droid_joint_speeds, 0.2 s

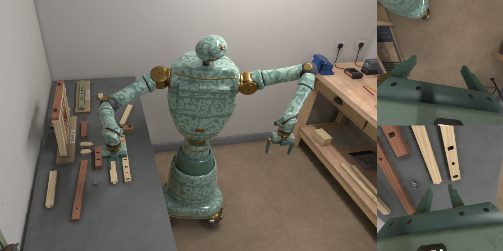R joints 62 57 -48 87 115 -126 54, 506 -416 947, -1 -1 -100, -21 98 -1, 39. L joints -3 116 -22 130 106 -57 51, 310 422 929, 0 0 -100, 1 100 0, 110. Torso joints 325. Base. Camera 1583 -132 2021, -80 4 -60, -1 100 7

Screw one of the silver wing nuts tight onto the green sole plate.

[-0.01, 0.00, 0.01, 0.00, 0.00, 0.01, -0.01, 0.64, 0.00, 0.01, 0.01, 0.01, 0.00, 0.00, 0.02, 0.00, 0.000, 0.000, 0.000, 0.00]
